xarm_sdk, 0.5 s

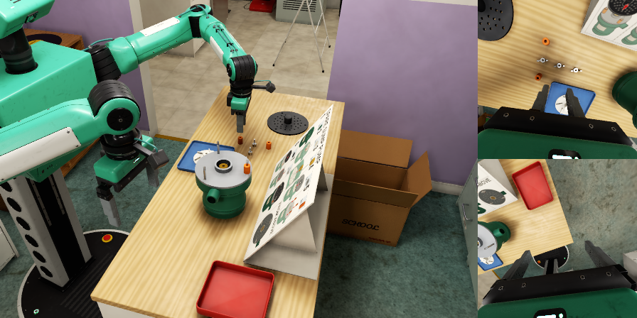R 585 -216 319, 1 0 -100, 0 -100 0, 110. L 527 374 120, 0 1 -100, 27 -96 -1, 36. Base. Camera 1014 -630 873, -34 70 -63, 89 45 1
right.set_servo_cartesian([585.4, -216.3, 319.4, -179.9, -0.3, 0.0])
right.set_gripper_position(850)
left.set_servo_cartesian([527.0, 374.3, 119.5, -179.4, -0.2, 15.8])
left.set_gripper_position(274)
base.move(0.0, 0.0, 0.0)

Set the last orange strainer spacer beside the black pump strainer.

right.set_servo_cartesian([585.3, -216.9, 319.3, -179.8, -0.3, 0.0])
left.set_servo_cartesian([586.3, 270.0, 206.3, -179.5, 0.1, 6.6])
